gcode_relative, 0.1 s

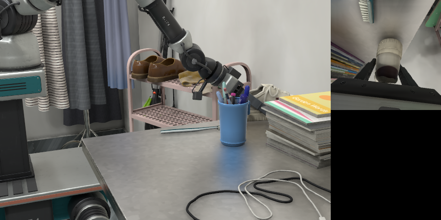R 706 -276 794, 78 -11 -62, 13 99 0, 74. Camera -31 -1560 1212, 30 91 -28, 95 -32 -3

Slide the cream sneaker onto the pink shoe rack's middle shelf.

G91 G1 X-1.6 Y0.0 Z5.1 A0.3 B0.3 C0.0 S64.4
